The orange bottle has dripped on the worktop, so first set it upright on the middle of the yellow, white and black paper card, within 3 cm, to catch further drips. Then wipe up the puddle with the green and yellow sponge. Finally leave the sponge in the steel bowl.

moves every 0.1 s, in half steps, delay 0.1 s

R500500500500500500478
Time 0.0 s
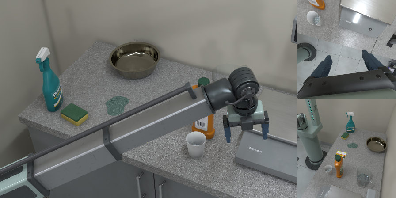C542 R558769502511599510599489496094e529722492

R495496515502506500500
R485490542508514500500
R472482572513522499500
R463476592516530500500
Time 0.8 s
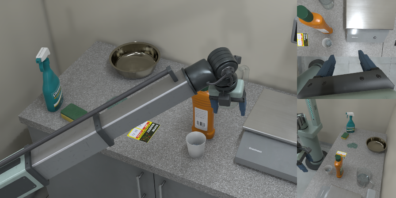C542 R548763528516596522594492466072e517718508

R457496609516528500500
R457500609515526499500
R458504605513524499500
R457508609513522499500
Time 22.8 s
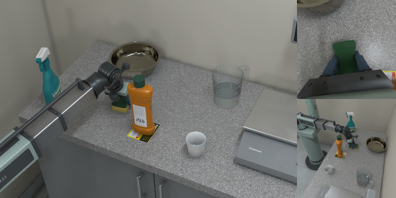C542 R458833623513592536593500464051e434783584

R477502519
R474502515
R473502512
R482502508
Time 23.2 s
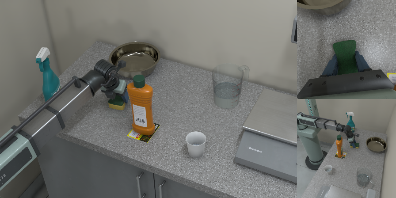C542 R454833627514592536593500464051e431783587

hold
hold
hold
hold
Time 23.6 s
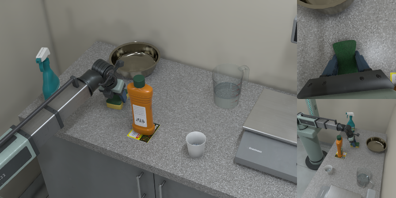C542 R452833627514592536593500464051e429783588

R499474504
R500444508
R504416517
R511408533
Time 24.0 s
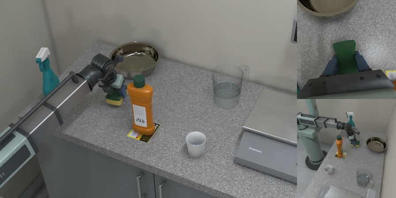C542 R452825628513592536593500464051e429778588

R519418560
R524442575
R518470555
R507488522
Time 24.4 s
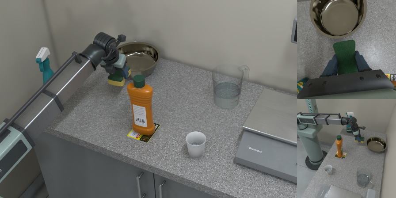C542 R457810640513592536593500464051e433764599

hold
hold
R505500524
R511500550
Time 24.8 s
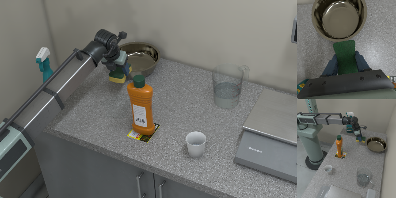C542 R457810641513592536593500464051e434762602

R519500578
R525498592500502500500
R526498602
R524500602
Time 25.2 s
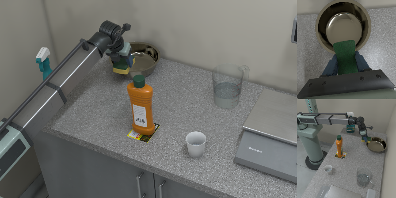C542 R461809658513592536593500464051e438762615

R523510599500502498500
R523522591
R518550576
R513572550
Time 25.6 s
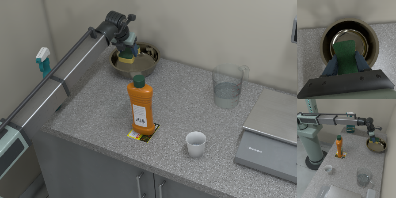C542 R466812678514592535593500463051e443763635

R506576526
R502560511
R501548504
R500542502
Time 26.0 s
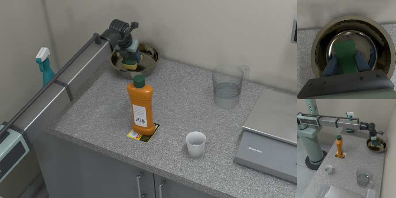C542 R467827683514592536593500463051e445775642

R500524500
hold
hold
R500502500500500500527
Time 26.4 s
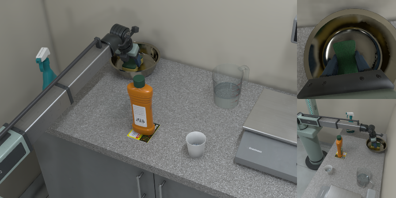C542 R467831683514592536593500463051e445780642

hold
hold
hold
hold
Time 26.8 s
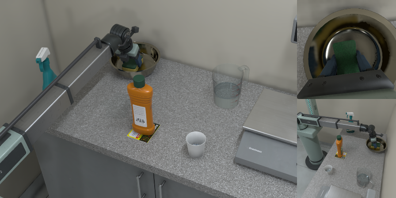C542 R467831683514592536593500463062e445781642

hold
hold
hold
R500486498
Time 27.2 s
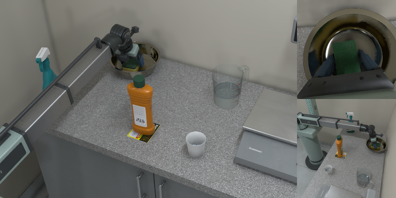C542 R467831683514592536593500463078e445781642

R500462498
R500432498
R498412498
R499400496
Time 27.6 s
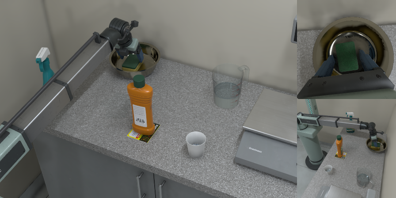C542 R467822683514592536593500463078e445774642

R499394496
R498406498
R498426498
R498456498
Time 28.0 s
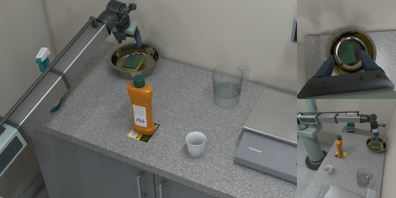C542 R467801682515592536593500463078e445755641

R500478498
hold
hold
hold
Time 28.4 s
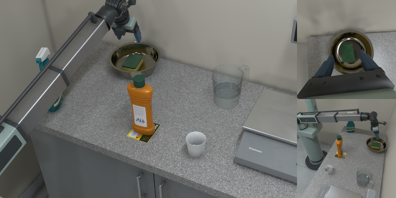C542 R467797682514592536593500463078e445750641

hold
hold
hold
hold
